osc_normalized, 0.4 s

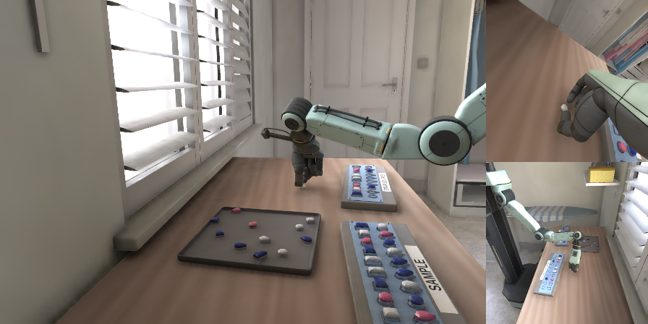R 692 -230 12, 1 0 -100, -15 -99 0, 11, tips 22 35 128, 24 78 130, 8 53 89, -13 48 79. Base. Camera 534 831 333, 31 -93 -22, -95 -31 -3

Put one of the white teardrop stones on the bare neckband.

[0.000, -0.003, 0.000, -0.003, 0.003, -0.492, 0.81, 0.000, 0.000, 0.000, 0.000, 0.000, 0.000, 0.000, 0.000, 0.000, 0.000, 0.000, 0.000, 0.000, 0.000, 0.000]
